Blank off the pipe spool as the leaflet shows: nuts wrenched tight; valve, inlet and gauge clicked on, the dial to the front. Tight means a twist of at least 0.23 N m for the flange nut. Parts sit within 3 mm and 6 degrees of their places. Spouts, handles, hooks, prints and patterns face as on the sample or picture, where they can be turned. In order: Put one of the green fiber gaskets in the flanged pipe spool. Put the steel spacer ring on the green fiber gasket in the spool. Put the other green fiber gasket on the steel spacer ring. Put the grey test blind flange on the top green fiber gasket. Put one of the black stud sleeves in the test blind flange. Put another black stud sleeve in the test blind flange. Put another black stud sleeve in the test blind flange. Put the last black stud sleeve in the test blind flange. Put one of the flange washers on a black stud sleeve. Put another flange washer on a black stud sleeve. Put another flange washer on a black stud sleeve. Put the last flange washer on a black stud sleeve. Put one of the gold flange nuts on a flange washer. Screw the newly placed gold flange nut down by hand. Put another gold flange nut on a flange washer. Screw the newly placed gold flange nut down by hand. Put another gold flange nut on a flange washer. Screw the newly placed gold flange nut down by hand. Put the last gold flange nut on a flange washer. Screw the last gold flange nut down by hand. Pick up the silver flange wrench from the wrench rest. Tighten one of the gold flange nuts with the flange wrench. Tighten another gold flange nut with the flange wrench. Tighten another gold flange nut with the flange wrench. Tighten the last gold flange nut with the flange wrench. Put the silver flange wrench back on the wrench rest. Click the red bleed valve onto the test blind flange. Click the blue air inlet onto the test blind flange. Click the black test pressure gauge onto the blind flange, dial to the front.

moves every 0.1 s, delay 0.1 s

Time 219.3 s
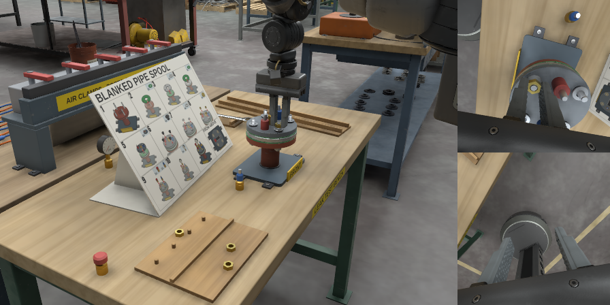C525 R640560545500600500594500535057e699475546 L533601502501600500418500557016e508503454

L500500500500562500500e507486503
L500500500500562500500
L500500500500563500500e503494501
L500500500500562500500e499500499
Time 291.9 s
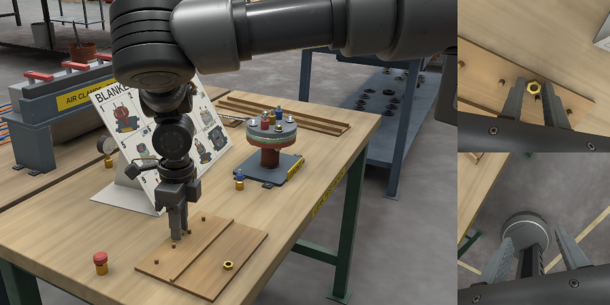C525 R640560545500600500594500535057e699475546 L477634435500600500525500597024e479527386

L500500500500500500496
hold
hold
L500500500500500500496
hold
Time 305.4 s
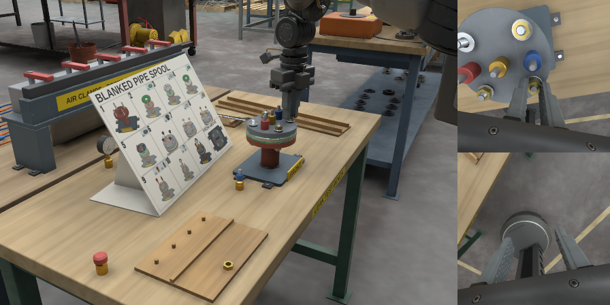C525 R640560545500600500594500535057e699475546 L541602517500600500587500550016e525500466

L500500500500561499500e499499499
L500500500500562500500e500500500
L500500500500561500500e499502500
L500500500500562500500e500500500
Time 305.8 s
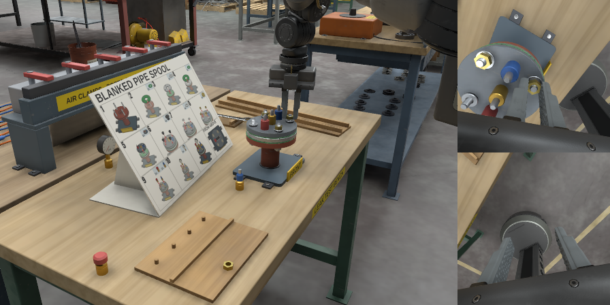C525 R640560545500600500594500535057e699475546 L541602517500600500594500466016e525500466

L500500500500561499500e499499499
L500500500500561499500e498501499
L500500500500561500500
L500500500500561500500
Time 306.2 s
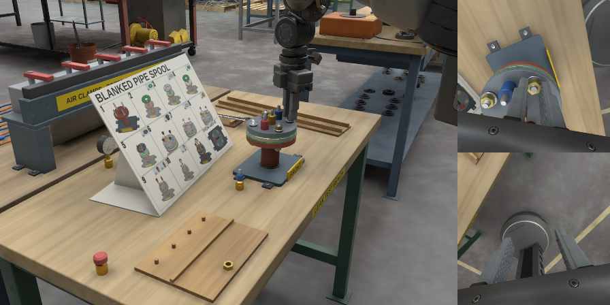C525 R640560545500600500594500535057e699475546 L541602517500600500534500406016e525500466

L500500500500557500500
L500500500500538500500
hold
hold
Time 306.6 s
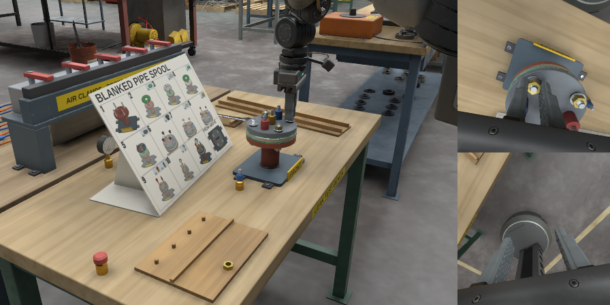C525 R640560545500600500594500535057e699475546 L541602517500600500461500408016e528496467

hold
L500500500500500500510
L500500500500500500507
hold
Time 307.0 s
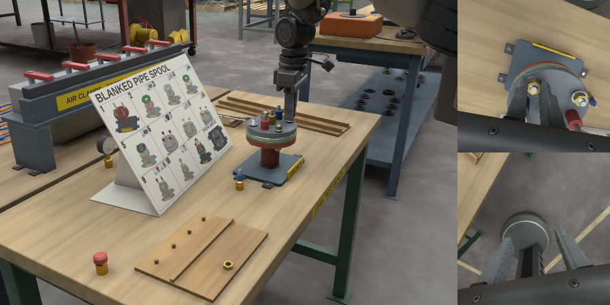C525 R640560545500600500594500535057e699475546 L541602517500600500459500409017e528495467

hold
L500500499500487500500
L500500499500464500500
L500500500500446500500
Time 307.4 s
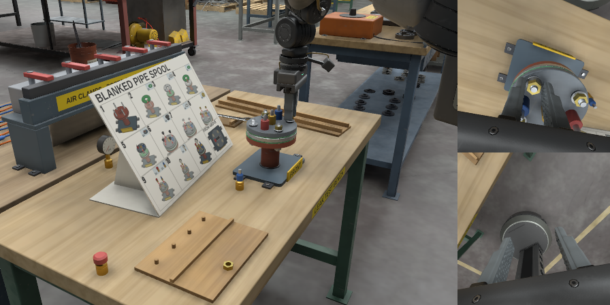C525 R640560545500600500594500535057e699475546 L541602517500600500465500406023e528496467

L500500500500439500500
L500500500500438500500
L500500500500439500500
L499500500500439500500
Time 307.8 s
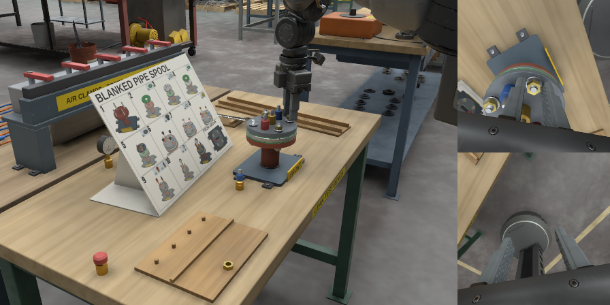C525 R640560545500600500594500535057e699475546 L541602517500600500543500410023e524502466

L500500500500439500500
L500500500500439500500
L500500500500439501500
L500500499500439501500e497506499
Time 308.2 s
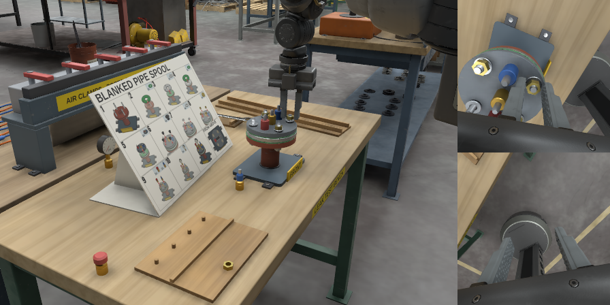C525 R640560545500600500594500535057e699475546 L541602518501600500597499475023e521508465

L501500499500439500500e500499500
L500499500500439500500e500499500
L500500500500439500500e500500500
L500500500500438500500e500500500
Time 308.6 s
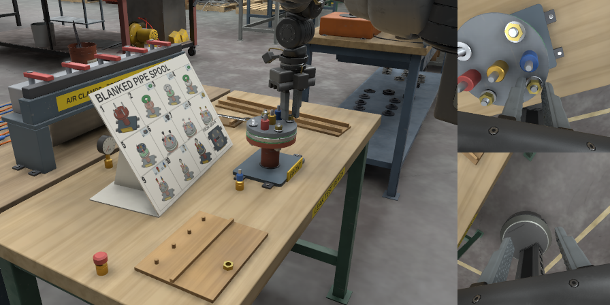C525 R640560545500600500594500535057e699475546 L541602517500600500582500558023e520510464

L500500500500439500500e500500500
L500500500500439500500e500498500
L500500499500439500500e500497500
L500499500500439500500e500501500
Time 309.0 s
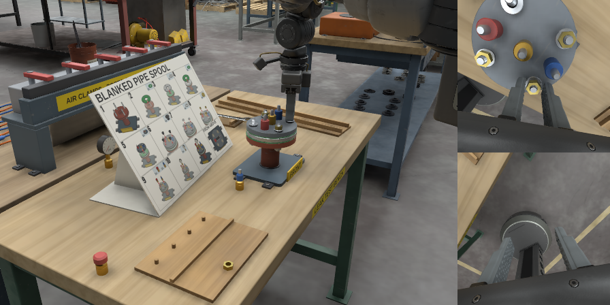C525 R640560545500600500594500535057e699475546 L541602517500600500507500600023e520510464

L500500500500439500500e500500500
L500500500500438499500e501498500
L500500500500439499500e500500500
L500500500500439500500e499502500
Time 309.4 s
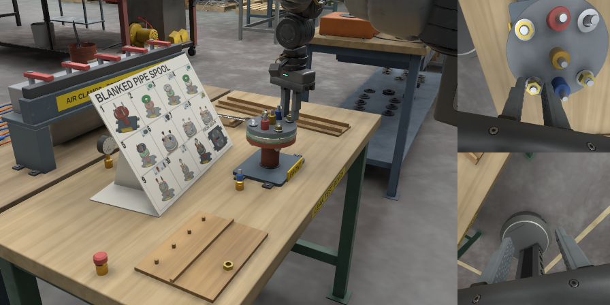C525 R640560545500600500594500535057e699475546 L541602517500600500428500570023e521509464

L500500500500439500500e502501501
L501501499500451500500e502498501
L500499500500475500500
L500499500500493500496
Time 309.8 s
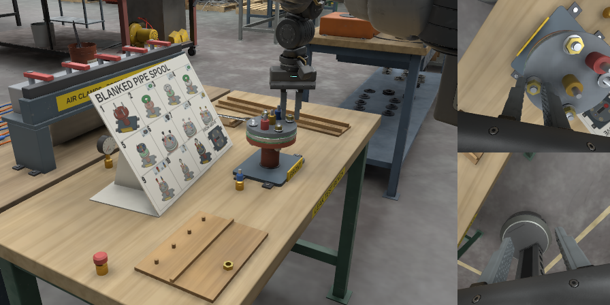C525 R640560545500600500594500535057e699475546 L541602517500600500400500496023e521510465

hold
hold
hold
L500500500500500500496
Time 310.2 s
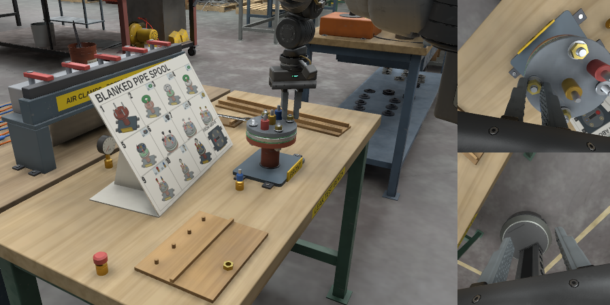C525 R640560545500600500594500535057e699475546 L541602517500600500401500490019e521509465

hold
L500500500500500500496
hold
L500500500500513500500
L500500500500536500500
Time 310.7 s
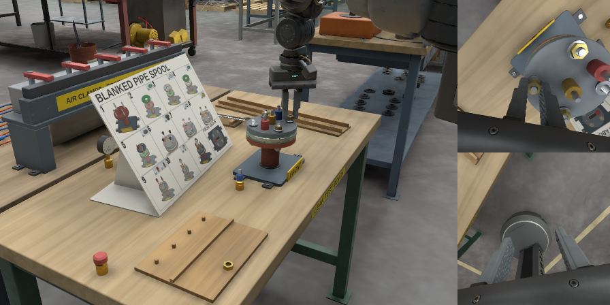C525 R640560545500600500594500535057e699475546 L541602517500600500401500490017e521509465

L500500500500554500500e505485501
L500500500500560500500
L500500500500562500500
L500500500500561500500
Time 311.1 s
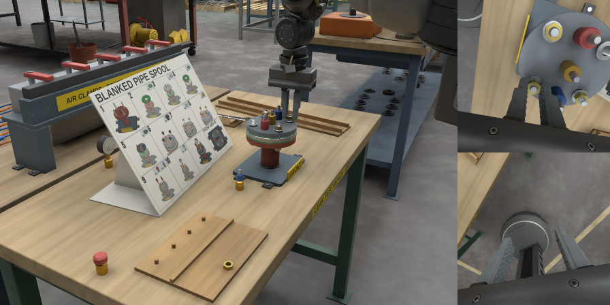C525 R640560545500600500594500535057e699475546 L541602517500600500415500552016e523505465

L500500500500561500500
L500500500500561500500e504493501
L500500500500562500500e501497500
L500500500500561500500e499499499
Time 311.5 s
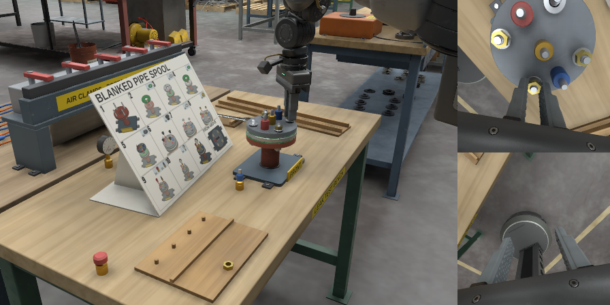C525 R640560545500600500594500535057e699475546 L541602517500600500485500599016e525500466

L500500500500560500500e500500500
L500500500500561500500e501498500
L500500500500562500500e501498500
L500500500500561500500e499500499
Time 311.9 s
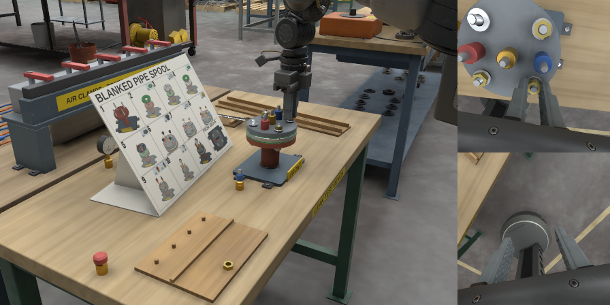C525 R640560545500600500594500535057e699475546 L541602517500600500566500575016e525500466

L500500500500561500500e498502499
L500500500500561500500e499499499
L500500500500562499500e500499500
L500500500500562499500e500499500
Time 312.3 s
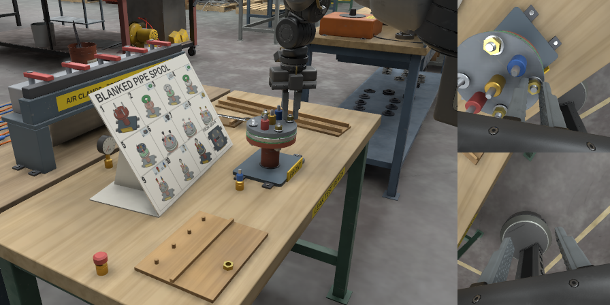C525 R640560545500600500594500535057e699475546 L541602517500600500600500498016e525500466

L500500500500561500500e500499500
L500500500500561500500e500500500
L500500500500561500500e498502499
L500500500500561500500e498502499
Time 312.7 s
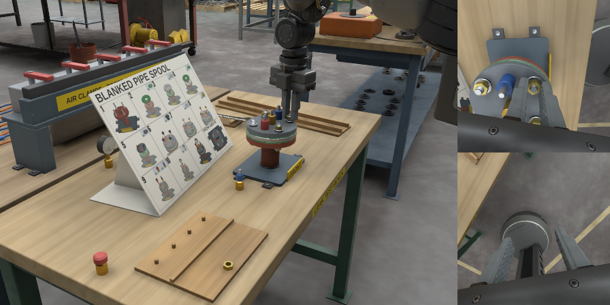C525 R640560545500600500594500535057e699475546 L541602517500600500562500422016e525500466

L500500500500561500500
L500500500500561500500
L500500500500549500500
L500500500500525500500
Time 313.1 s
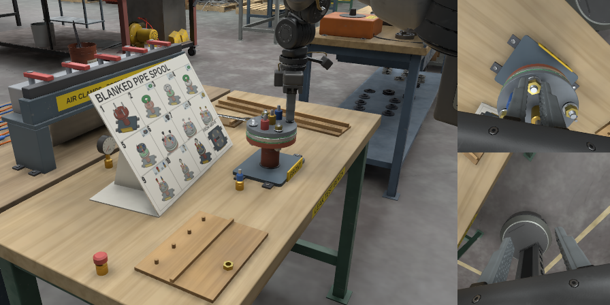C525 R640560545500600500594500535057e699475546 L541602517500600500480500402016e527498467

L500500500500507500500
hold
hold
L500500500500500500510
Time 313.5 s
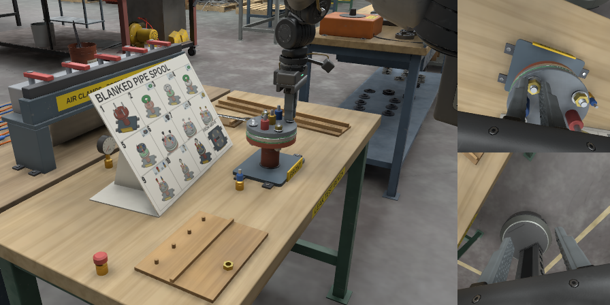C525 R640560545500600500594500535057e699475546 L541602517500600500459500409016e528496467

L500500500500500500507
hold
hold
L500499499500496500500
L500499499500476500500
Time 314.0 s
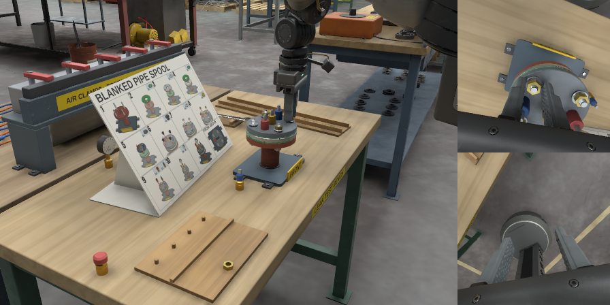C525 R640560545500600500594500535057e699475546 L541602518500600500459500409023e528496467

L500500500500454500500
L500501500500441500500
L500500500500439500500
L500500500500439500500
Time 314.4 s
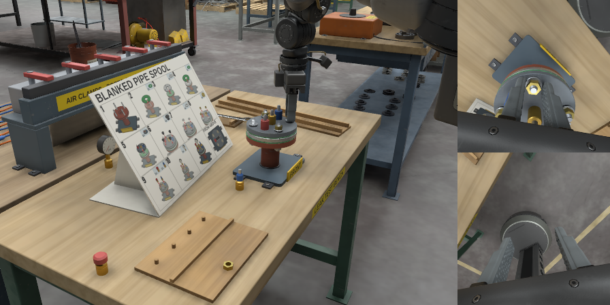C525 R640560545500600500594500535057e699475546 L541602517500600500512500401023e525500466

L500500500500439500500
L500500499500439500500
L500500499500439500500
L499500500500439500500
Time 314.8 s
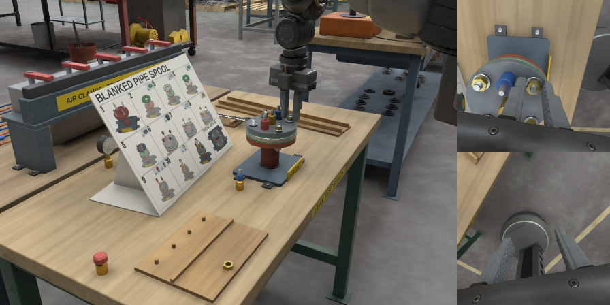C525 R640560545500600500594500535057e699475546 L541602517500600500584500445023e522507465

L500500500500439500500e497507499
L500500500500438500500e500501500
L500499500500440500500e503498501
L501500500500439500500e500499500
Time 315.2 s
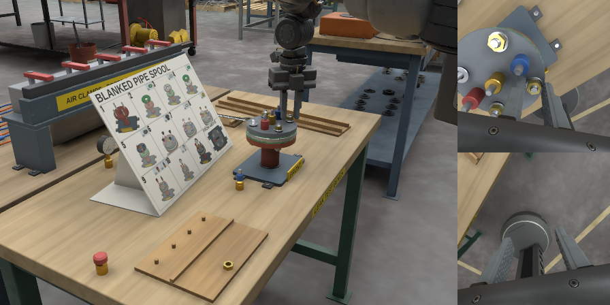C525 R640560545500600500594500535057e699475546 L541602517500600500596500529023e520510464

L501500500500439500500e500499500
L500500499500439500500e500501500
L500500499499439500500e502499501
L500500500500439500500e502500501
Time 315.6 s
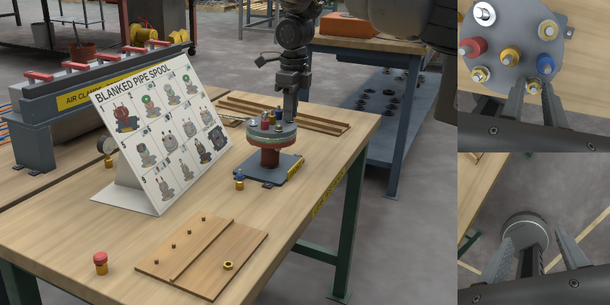C525 R640560545500600500594500535057e699475546 L541602517500600500539500592023e520510464

L500500500500439500500e500501500
L500499500500438500500e500499500
L500500500500439500500e500498500
L500500500500438500500e500500500
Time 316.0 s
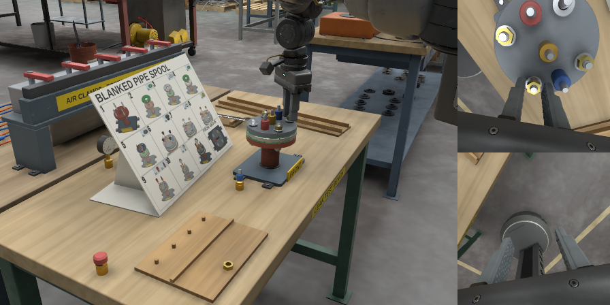C525 R640560545500600500594500535057e699475546 L541602517500600500455500589023e520510465

L500500499500439500500e500501500
L500500500500439500500e500499500
L500500500500442500500e500499500
L500500500500463499500
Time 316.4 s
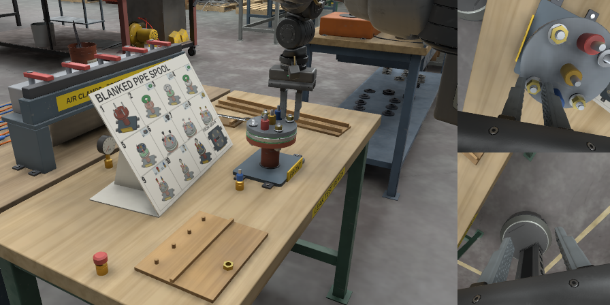C525 R640560545500600500594500535057e699475546 L541602517500600500403500523023e521510465

L500499500500486500496
hold
L500500499500500500496
hold
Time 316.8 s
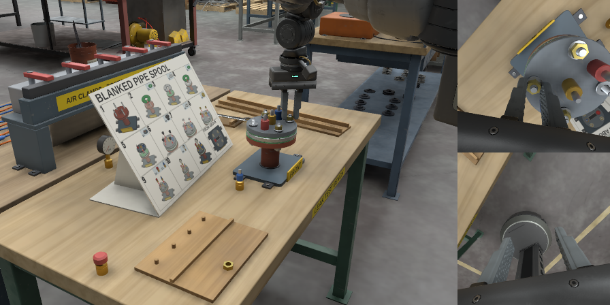C525 R640560545500600500594500535057e699475546 L541602517500600500401500490019e521510465

L500500500500500500496
hold
L500500500500504500500
L500500500500524500500
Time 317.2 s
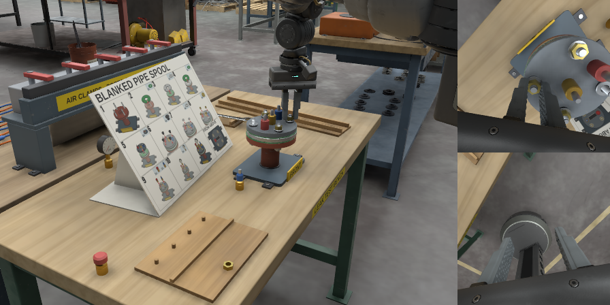C525 R640560545500600500594500535057e699475546 L541602517500600500401500490017e520510465

L500500500500547500505
L500500500500559500500e506484502
L500500500500560500500
L500500500500561500500
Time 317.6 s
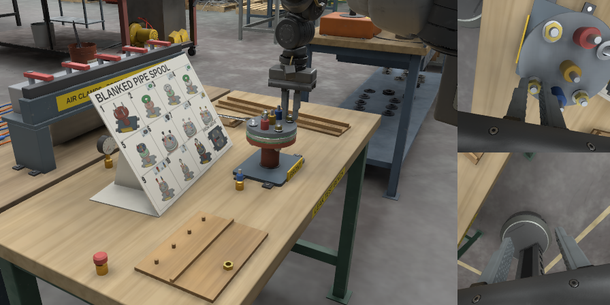C525 R640560545500600500594500535057e699475546 L541602517500600500415500552016e522507465

L500500500500561500500e508484502
L500500500500561500500
L500500500500561500500e504494501
L500500500500561500500e500500500
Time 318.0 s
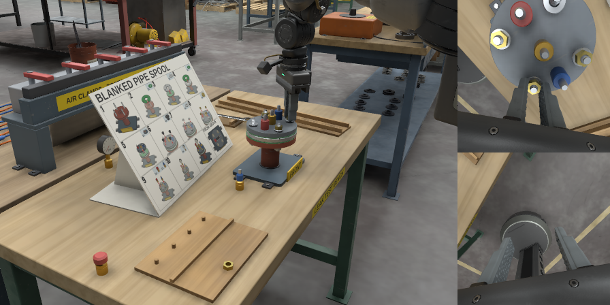C525 R640560545500600500594500535057e699475546 L541602517500600500486500599016e525500466

L500500500501561500500e498501499
L500500500501561500500e500499500
L500500500501560500500e500499500
L500500500500562500500e500500500
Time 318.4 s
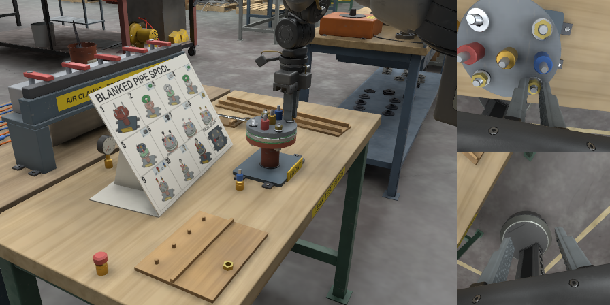C525 R640560545500600500594500535057e699475546 L541602517500600500566500575016e525500466

L500500500500562500500e498502499
L500500500500561500500e498502499
L500500500500560500500
L500500500500560500500e500500500
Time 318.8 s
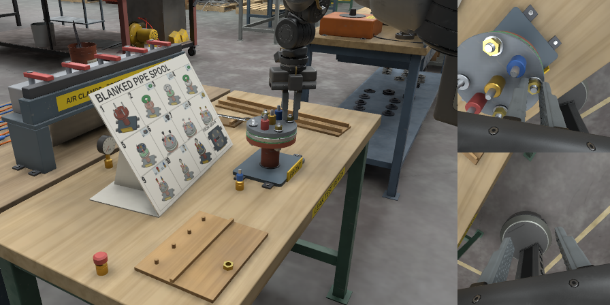C525 R640560545500600500594500535057e699475546 L541602517500600500600500497016e525500466

L500500500500561500500e498501499
L500500500500562499500e498501499
L500500500500562499500e500499500
L500500500500561500500e500500500
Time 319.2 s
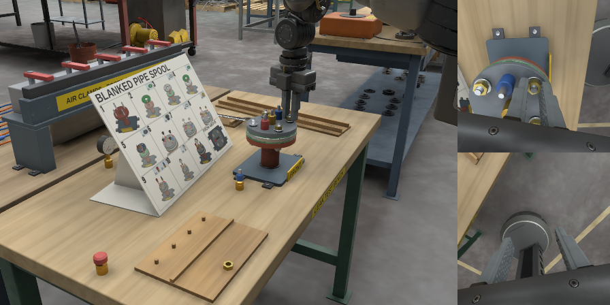C525 R640560545500600500594500535057e699475546 L541602517500600500562500422016e525500466

L500500500500561500500
L500500500500561500500
L500500500500557500500
L500500500500536500500
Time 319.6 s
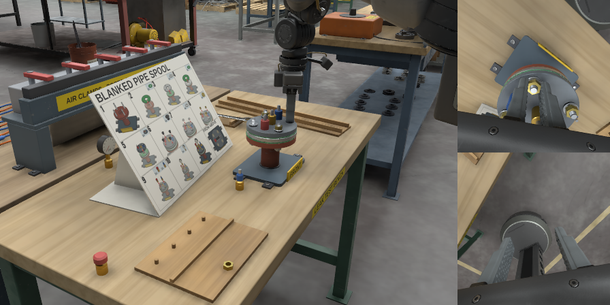C525 R640560545500600500594500535057e699475546 L541602517500600500480500402016e527498467

L500500500500515500500
hold
hold
hold
L500500500500500500510
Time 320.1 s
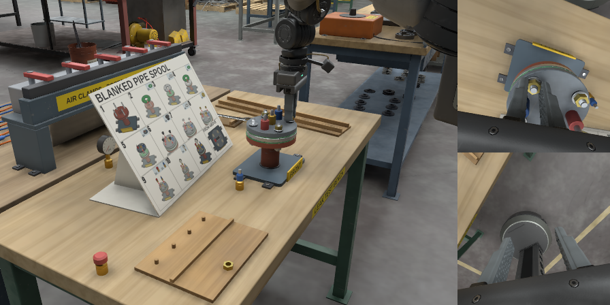C525 R640560545500600500594500535057e699475546 L541602517500600500459500409016e529496467

L500500500500500500507
hold
hold
L500500499500487500500
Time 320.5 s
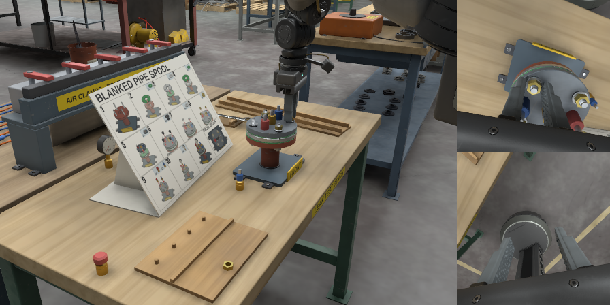C525 R640560545500600500594500535057e699475546 L541602518500600500459500409023e529496467

L500500499500464500500
L500500500500446500500
L500500500500440500500
L500500500500439500500
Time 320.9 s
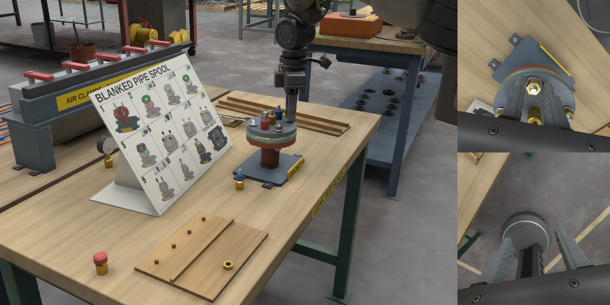C525 R640560545500600500594500535057e699475546 L541602517500600500512500401023e526499466

L500500500500439500500
L500500500500438500500
L500500500500439500500
L500500499500439500500
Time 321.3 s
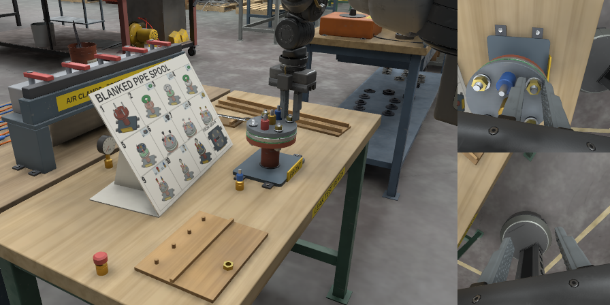C525 R640560545500600500594500535057e699475546 L541602517501600500584500446023e522505465

L499499500500439500500
L500500500500440500500e500506500
L500500500499440500500e502498501
L501500500500439500500
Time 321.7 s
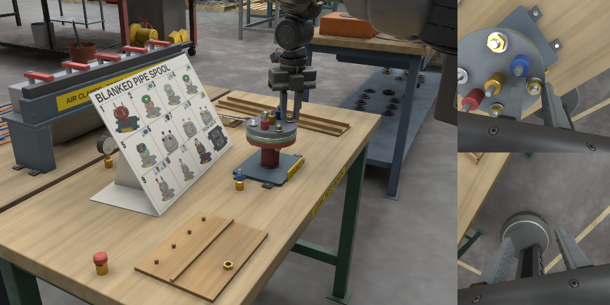C525 R640560545500600500594500535057e699475546 L541602517500600500596500529023e520510464

L501500500500438500500e500501500
L500500499500439500500e500497500
L499499499499439500500e502499501
L500500499499439500500e502500501
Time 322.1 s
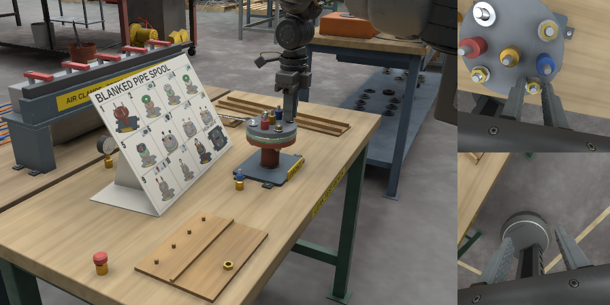C525 R640560545500600500594500535057e699475546 L541602517500600500539500592023e520510464

L501500500500439500500e500500500
L500499501500439500500e500500500
L500500500500439500500e500500500
L500500499500438500500e500500500
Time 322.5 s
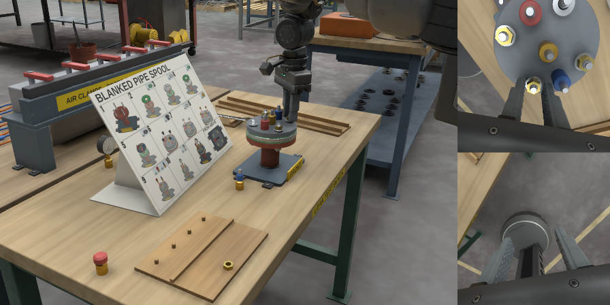C525 R640560545500600500594500535057e699475546 L541602518500600500455500589023e520510465

L500500500500439500500e500500500
L500500500500439500500e500500500
L500501500500439500500e500501500
L500499500500452500500
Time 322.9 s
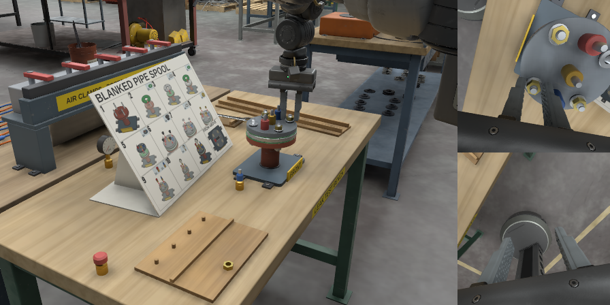C525 R640560545500600500594500535057e699475546 L541602517500600500402500522023e520510465

L500500499500475500500e500500500
L500500499500493500496
hold
hold
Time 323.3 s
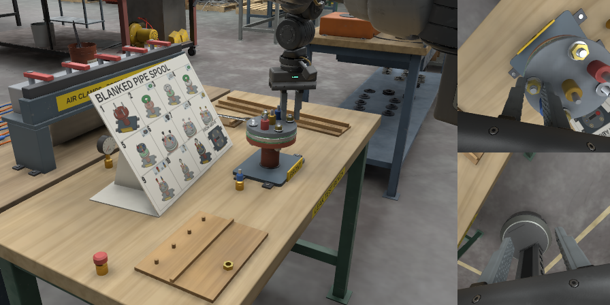C525 R640560545500600500594500535057e699475546 L541602517500600500401500490023e520510465

L500500500500500500496
L500500500500500500496
L500500500500500500496
hold
L500500500500500500496
L500500500500513500500
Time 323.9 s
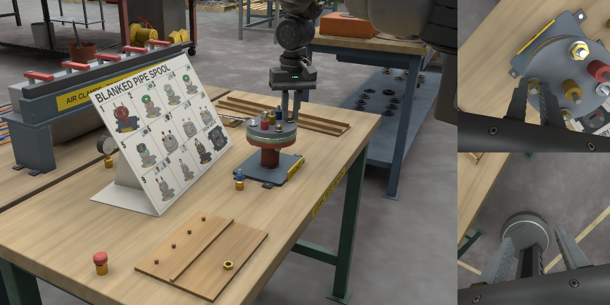C525 R640560545500600500594500535057e699475546 L541602517500600500401500490017e520510465

L500500500500536500500
L500500500500554500500
L500500500500561500500e506485502
L500500500500561500500
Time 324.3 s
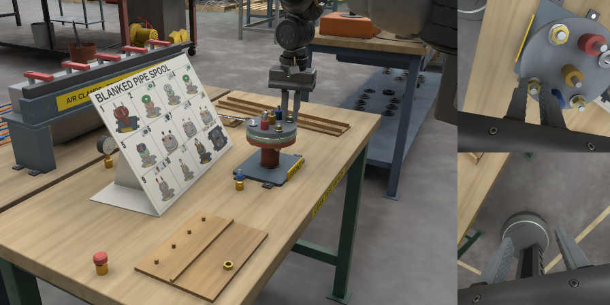C525 R640560545500600500594500535057e699475546 L541602517500600500410500543016e521508465

L500500500500561500500e509484503
L500500500500561500500
L500500500500562500500e508490503
L500500500500561500500e503496501
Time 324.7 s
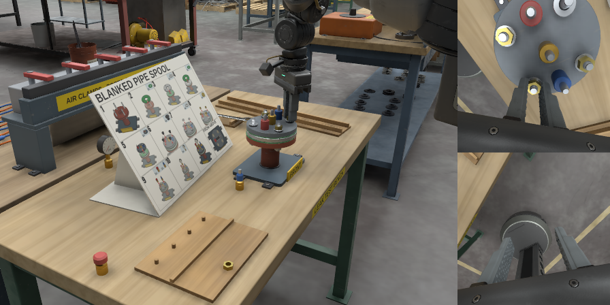C525 R640560545500600500594500535057e699475546 L541602517500600500475500597016e524501466

L500500500500561500500e500500500
L500500500500562500500e500500500
L500500500500561500500e500500500
L500500500501561500500e499502500
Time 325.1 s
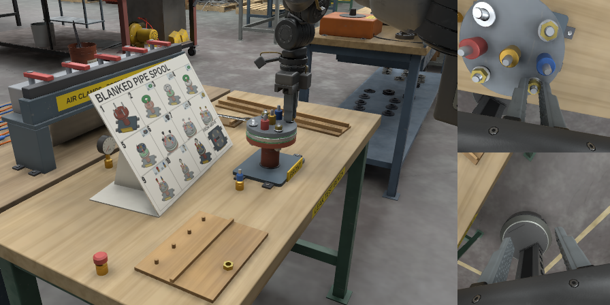C525 R640560545500600500594500535057e699475546 L541602517500600500558500581016e525500466

L500500500501561500500e498501499
L500500500500561500500e501498500
L500500500500561500500e500500500
L500500500500561500500e500500500
